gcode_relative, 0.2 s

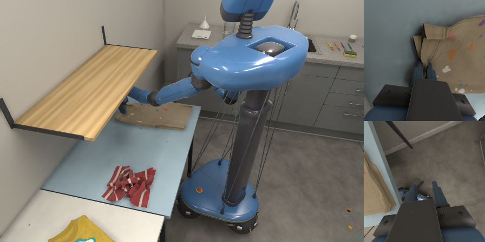R 520 -142 837, 27 23 -94, 45 -89 -9, 40. L 642 368 788, -10 -8 -99, -81 -57 13, 12. Base. Camera -659 1057 1851, 56 -54 -62, -68 -73 2

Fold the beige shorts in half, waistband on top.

T2 G91 G1 X-2.6 Y-2.4 Z0.1 A0.1 B0.2 C0.0 S6.1
